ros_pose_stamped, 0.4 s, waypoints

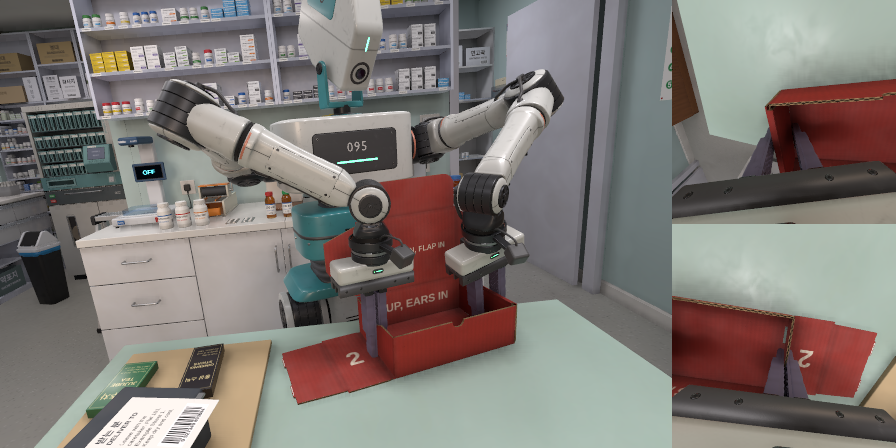R 414 -98 875, -4 0 -100, -1 -100 0, 3. L 420 132 883, -20 23 -95, -2 -97 -23, 31. Base. Camera 938 -317 1242, -92 29 -24, 32 94 -9
right_pose: {position: {x: 0.4144, y: -0.0979, z: 0.8752}, orientation: {x: -1.000, y: 0.005, z: 0.019, w: 0.001}}
right_gripper: {position: 0.0026}
left_pose: {position: {x: 0.4199, y: 0.1321, z: 0.8832}, orientation: {x: -0.988, y: -0.004, z: 0.102, w: 0.118}}
left_gripper: {position: 0.0314}
base: {forward: 0.0000, left: 0.0000, turn_left: 0.000}

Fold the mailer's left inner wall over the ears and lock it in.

right_pose: {position: {x: 0.4127, y: -0.1008, z: 0.8643}, orientation: {x: -1.000, y: 0.004, z: 0.026, w: -0.001}}
right_gripper: {position: 0.0000}
left_pose: {position: {x: 0.4222, y: 0.1282, z: 0.9049}, orientation: {x: -0.995, y: 0.007, z: 0.104, w: 0.006}}
left_gripper: {position: 0.0272}
base: {forward: -0.0002, left: 0.0000, turn_left: 0.000}
